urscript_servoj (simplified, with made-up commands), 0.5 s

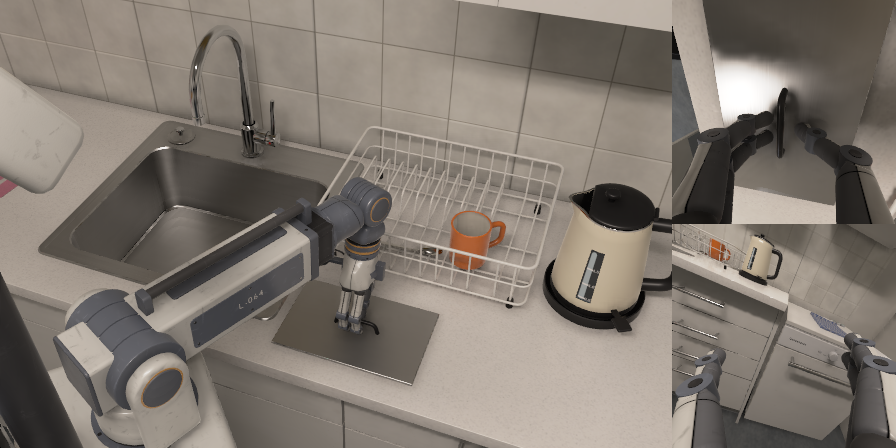R joints 55 65 229 82 -99 -51, 555 -480 -6, 69 72 -7, 67 -60 43, 126, tips 0 -75 146, 12 74 147, -12 74 147. L joints 20 88 20 4 -97 -156, 434 293 26, -12 -12 -99, 71 69 -17, 23, tips 0 20 145, 12 -20 147, -12 -19 146. Torso joints 683. Camera 84 -494 1028, 28 69 -67, 92 -39 -3
right: servoj([0.9648, 1.1405, 0.229, 1.4234, -1.7197, -0.8951])
right: rq_move(0)
right: set_thumb([0.000, -0.075, 0.146])
right: set_index([0.012, 0.074, 0.147])
right: set_middle([-0.012, 0.074, 0.147])
left: servoj([0.3524, 1.5350, 0.020, 0.0694, -1.6878, -2.7201])
left: rq_move(209)
left: set_thumb([0.000, 0.020, 0.145])
left: set_index([0.012, -0.020, 0.147])
left: set_middle([-0.012, -0.019, 0.146])
set_torso([0.683])

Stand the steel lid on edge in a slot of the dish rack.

left: servoj([0.3517, 1.5374, 0.020, 0.0707, -1.6929, -2.7197])
left: rq_move(227)
left: set_thumb([0.000, 0.015, 0.146])
left: set_index([0.012, -0.015, 0.147])
left: set_middle([-0.012, -0.015, 0.146])
